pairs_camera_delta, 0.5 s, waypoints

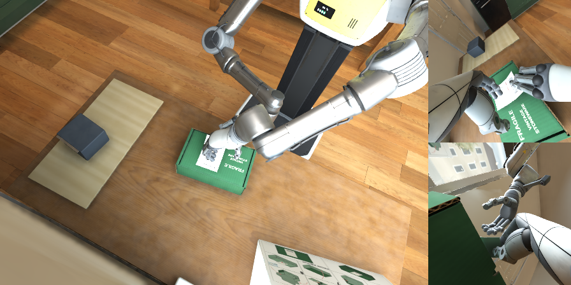R 10 -7 994, -89 45 7, -12 -7 -99, 0, tips 17 44 134, 18 55 135, 7 49 67, -11 47 60. L 37 36 936, 15 56 81, 96 12 -26, 57, tips 13 -14 134, 25 -87 135, 6 -88 135, -11 -88 131. Base. Camera 989, 9 -46 -88

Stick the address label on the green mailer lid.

R: position x=-1 y=+0 z=+0 thumb thumb_x=+5 thumb_y=+14 thumb_z=-5 index index_x=+2 index_y=-13 index_z=-4 middle middle_x=+0 middle_y=+0 middle_z=+0 ring ring_x=+0 ring_y=+0 ring_z=+0 | L: position x=-15 y=+18 z=+46 rotation rx=-0.1 ry=+0.0 rz=+0.0 grip=-1 thumb thumb_x=+0 thumb_y=+0 thumb_z=+0 index index_x=+0 index_y=+0 index_z=+0 middle middle_x=+0 middle_y=+0 middle_z=+0 ring ring_x=+0 ring_y=+0 ring_z=+0 | base forward=+0 left=+0 turn_left=+0.0
